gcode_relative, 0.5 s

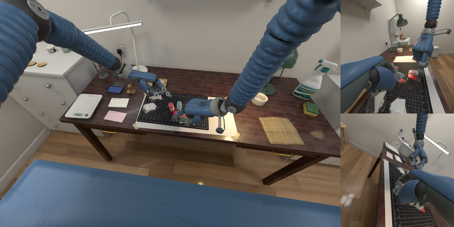R 603 -39 34, 13 4 -99, 43 90 9, 0, tips 56 124 151, 50 176 194, 9 64 103, -19 60 95. L 725 201 84, -26 -33 -91, -49 85 -17, 0, tips 56 -124 152, 49 -169 198, 9 -65 103, -18 -60 95. Camera 100 14 704, 64 9 -76, 15 -99 0

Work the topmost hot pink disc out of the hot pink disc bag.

T1 G91 G1 X0.0 Y0.2 Z0.0
T2 G91 G1 X7.4 Y-26.2 Z-29.4 A5.0 B-2.7 C-15.7 S0.0
